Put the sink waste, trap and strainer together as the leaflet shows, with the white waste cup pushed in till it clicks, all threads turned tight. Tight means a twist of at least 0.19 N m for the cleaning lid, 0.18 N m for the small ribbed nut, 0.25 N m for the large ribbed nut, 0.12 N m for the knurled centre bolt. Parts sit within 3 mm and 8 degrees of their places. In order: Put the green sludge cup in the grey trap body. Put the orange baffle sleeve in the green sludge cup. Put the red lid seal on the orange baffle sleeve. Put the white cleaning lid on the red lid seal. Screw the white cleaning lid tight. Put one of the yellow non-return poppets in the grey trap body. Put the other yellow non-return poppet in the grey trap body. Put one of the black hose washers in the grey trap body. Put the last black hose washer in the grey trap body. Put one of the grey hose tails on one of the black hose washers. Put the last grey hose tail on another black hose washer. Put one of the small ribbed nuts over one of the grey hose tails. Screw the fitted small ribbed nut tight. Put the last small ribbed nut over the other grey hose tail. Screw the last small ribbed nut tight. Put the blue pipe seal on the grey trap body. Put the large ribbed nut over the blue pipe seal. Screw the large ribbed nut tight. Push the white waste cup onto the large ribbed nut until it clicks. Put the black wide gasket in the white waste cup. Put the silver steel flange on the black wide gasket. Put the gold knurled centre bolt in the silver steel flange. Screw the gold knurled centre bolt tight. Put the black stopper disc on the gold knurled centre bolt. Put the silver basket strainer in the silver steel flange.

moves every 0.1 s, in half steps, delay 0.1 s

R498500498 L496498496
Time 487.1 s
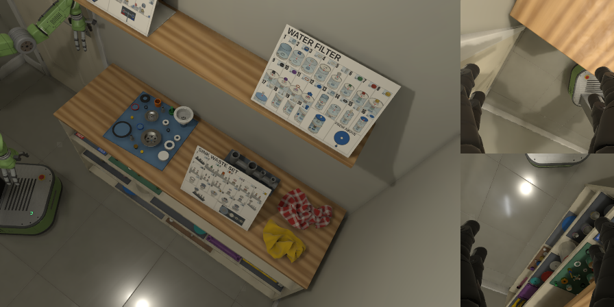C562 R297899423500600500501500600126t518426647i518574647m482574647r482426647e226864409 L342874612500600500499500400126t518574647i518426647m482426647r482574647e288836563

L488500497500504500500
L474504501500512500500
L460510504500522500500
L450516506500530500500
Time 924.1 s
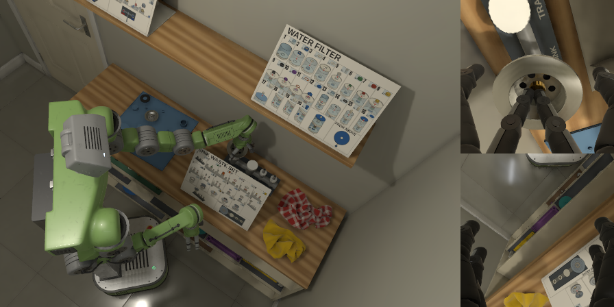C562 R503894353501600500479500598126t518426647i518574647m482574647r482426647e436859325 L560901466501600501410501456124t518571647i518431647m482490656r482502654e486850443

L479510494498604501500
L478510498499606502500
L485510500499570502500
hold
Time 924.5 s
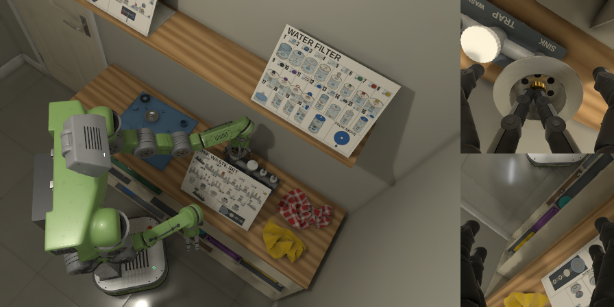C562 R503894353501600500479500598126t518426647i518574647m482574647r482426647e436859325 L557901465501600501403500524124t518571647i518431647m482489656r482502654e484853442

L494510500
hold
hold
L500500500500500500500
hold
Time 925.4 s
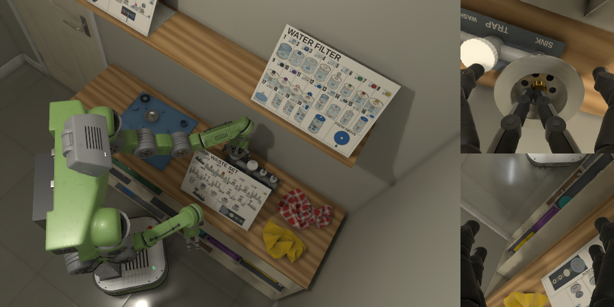C562 R503894353501600500479500598126t518426647i518574647m482574647r482426647e436859325 L557901465500600501404500528124t518571647i518431647m482489656r482502654e484853442

L498498501498470501500
L502498501499454502500
L506498500500440500500
L508496500501424498500
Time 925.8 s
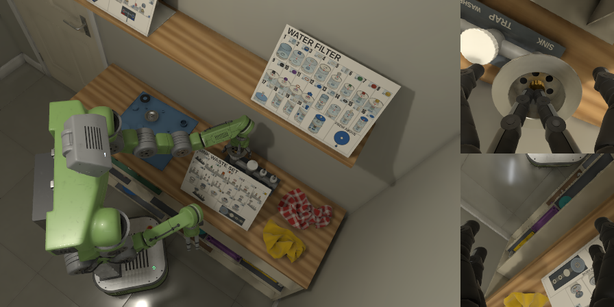C562 R503894353501600500479500598126t518426647i518574647m482574647r482426647e436859325 L558901465500600500400500503124t518571647i518431647m482489656r482502654e485851443

L510496503501416498500
L510496503500422500500
L507496504500434500500
L503496503501452498500
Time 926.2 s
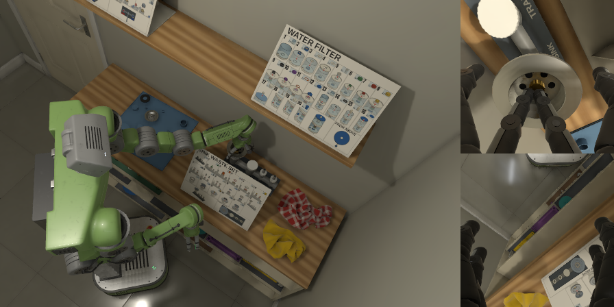C562 R503894353501600500479500598126t518426647i518574647m482574647r482426647e436859325 L560901466499600500414499448124t518571647i518431647m482489656r482502654e487848443

L499498502501470498500
L498506499500486500500
L498514499
L496514499
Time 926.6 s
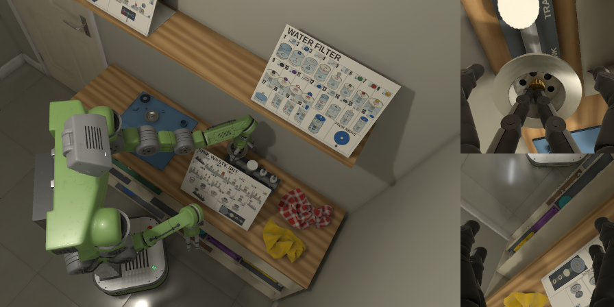C562 R503894353501600500479500598126t518426647i518574647m482574647r482426647e436859325 L561901467500600500426500433124t518571647i518431647m482490656r482502654e488847444

hold
hold
Lr500498500
L496512499498504499500
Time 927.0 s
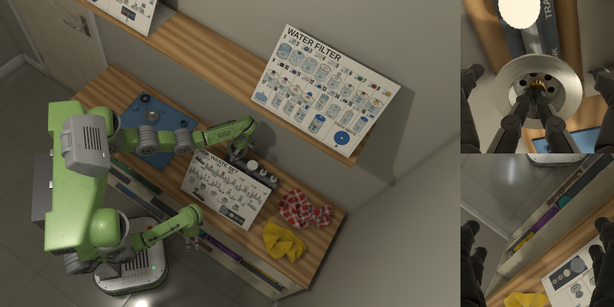C562 R502894353501600500479500598126t518426647i518574647m482574647r482426647e436859325 L561901466500600501426500432124t518571647i518431647m482489656r482502654e488847444

L495512496498516499500
L493512496498534499500
L489512493498556499500
L486512492499574502500
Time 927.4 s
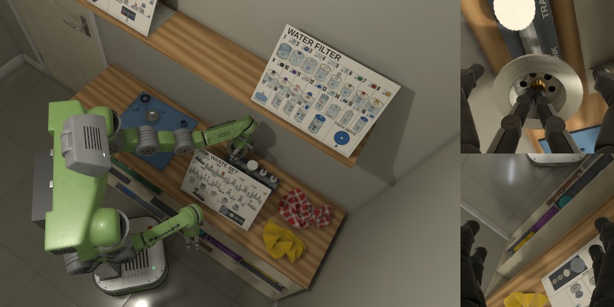C562 R502894353501600500479500598126t518426647i518574647m482574647r482426647e436859325 L560901466500600500416501446124t518571647i518431647m482490656r482502654e487849443

L483514493499590502500
L479512494498602501500
L478512498498608501500
L479512502498610501500
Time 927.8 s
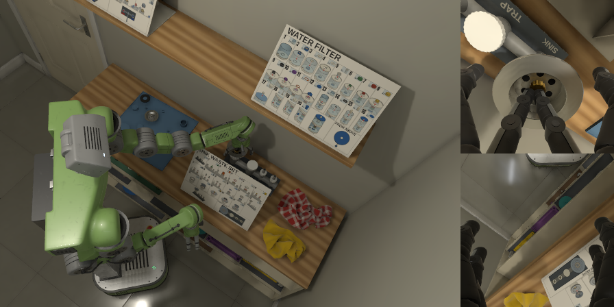C562 R503894353501600500479500598126t518426647i518574647m482574647r482426647e436859325 L557901465501600501400501510124t518571647i518431647m482490656r482502654e484852442

L478512504498610501500
L479512507499610502500
L483512510499610504500
L486512513499610504500
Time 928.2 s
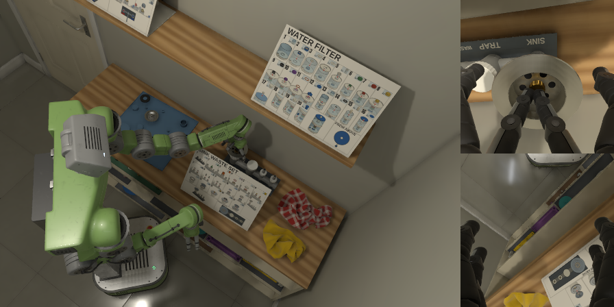C562 R503894353501600500479500598126t518426647i518574647m482574647r482426647e436859325 L554901467502600501437500578124t518571647i518431647m482490656r482502654e482854443

L489512516499610504500
L491512516499608504500
L495512517499608504500
L500512516501610502500
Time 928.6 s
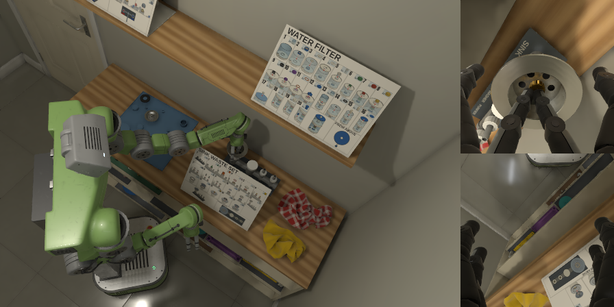C562 R503894353501600500479500598126t518426647i518574647m482574647r482426647e436859325 L553901470501600500511500599124t518571647i518431647m482489656r482502654e482852445

L502512515501610502500
L505512514501608502500
L507512512501608502500
L510512509501610502500e511484505
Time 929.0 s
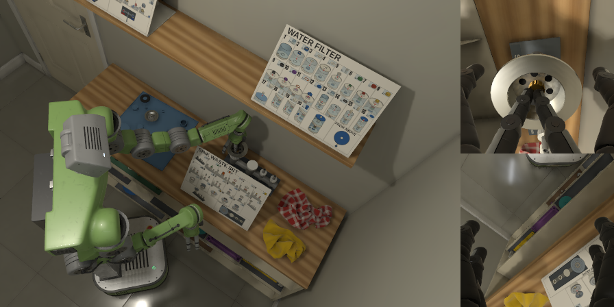C562 R503894353501600500479500598126t518426647i518574647m482574647r482426647e436859325 L555901473501600500579500562124t518571647i518431647m482489656r482501654e483848447

L509512506501590502500e510488503
L503512503502546501500
hold
hold
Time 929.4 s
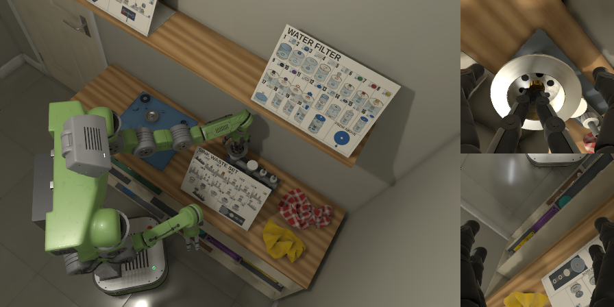C562 R503894353501600500479500598126t518426647i518574647m482574647r482426647e436859325 L557901474500600500599500516124t518571647i518431647m482489656r482501654e485846447

L499500502500500500500
hold
hold
L496500499
